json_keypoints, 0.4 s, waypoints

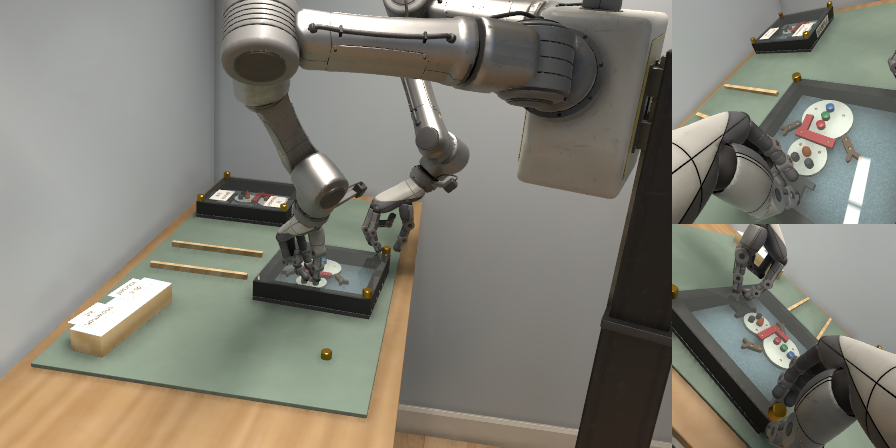R 402 -40 74, 0 0 -100, 86 52 0, 25, tips 15 30 134, 26 71 135, 7 71 135, -11 43 72. L 465 174 70, -21 -14 -97, -92 35 15, 5, tips 17 -40 135, 26 -61 136, 7 -61 135, -11 -43 71. Base. Camera -134 1256 635, 43 -83 -35, -88 -48 6
{"right": {"points": [401.8, -40.1, 193.6, 382.5, -51.9, 73.7, 420.8, -28.8, 73.6], "thumb": [15.2, 30.1, 134.4], "index": [25.7, 71.1, 135.3], "middle": [7.0, 71.1, 135.3], "ring": [-11.0, 43.3, 71.5]}, "left": {"points": [489.7, 190.0, 186.7, 453.0, 178.1, 72.3, 476.2, 169.3, 68.6], "thumb": [16.7, -39.9, 134.7], "index": [25.6, -61.5, 135.7], "middle": [6.5, -61.0, 135.2], "ring": [-10.5, -43.3, 71.4]}, "base": [0.0, 0.0, 0.000]}

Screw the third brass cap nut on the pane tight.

{"right": {"points": [404.0, -40.4, 192.0, 384.5, -51.9, 72.0, 422.8, -29.0, 71.9], "thumb": [15.1, 29.7, 134.4], "index": [25.6, 70.5, 135.3], "middle": [7.0, 70.6, 135.4], "ring": [-11.0, 43.3, 71.6]}, "left": {"points": [490.8, 190.3, 179.6, 447.0, 180.6, 66.6, 483.4, 166.6, 60.5], "thumb": [16.6, -39.9, 134.7], "index": [25.7, -61.1, 135.9], "middle": [7.8, -89.7, 143.1], "ring": [-10.6, -43.3, 71.5]}, "base": [0.1, 0.1, 0.000]}
